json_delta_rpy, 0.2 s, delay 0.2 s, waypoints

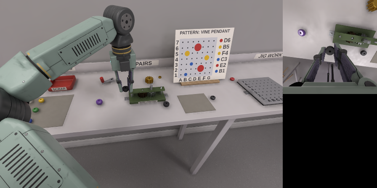R 677 63 105, 0 0 -100, 27 -96 0, 25. Camera 241 0 444, 76 0 -66, -1 -100 0

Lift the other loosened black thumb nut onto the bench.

{"arm": {"position": {"x": -17.4, "y": 9.0, "z": -37.7}, "rotation": {"roll": 0.0, "pitch": -0.1, "yaw": -43.9}, "grip": 0.00}}
